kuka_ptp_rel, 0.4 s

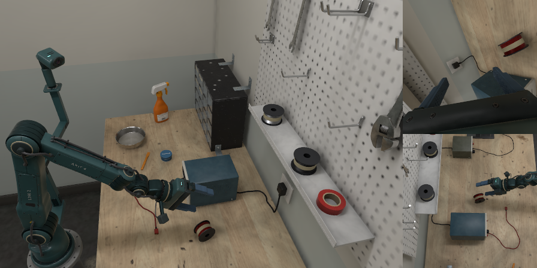R joints 6 9 126 -5 -14 -86, 512 -36 202, 85 -2 -52, -51 15 -84, 96. Camera 381 -632 977, 17 76 -63, 98 -21 0

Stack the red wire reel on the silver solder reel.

PTP_REL {A1 0.25, A2 1.62, A3 -3.91, A4 -0.36, A5 11.30, A6 36.32}
